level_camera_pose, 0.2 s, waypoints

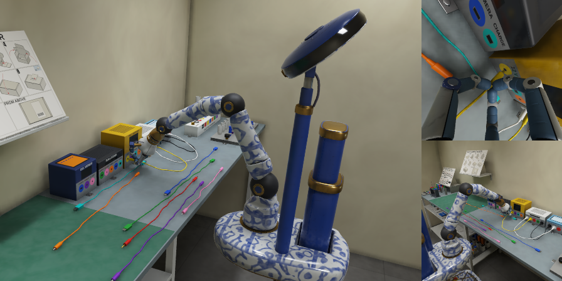R -289 730 1734, -53 80 29, -7 -38 92, 5, tips 0 -10 133, 9 5 131, -9 6 133. Base. Camera 1573, 3 33 94, 100 -8 0
R428682683447580529493462592005t500500500i500500500m500500500 B500500500

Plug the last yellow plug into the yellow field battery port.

R427682684447580529493461592000t500502498i499500500m503497498
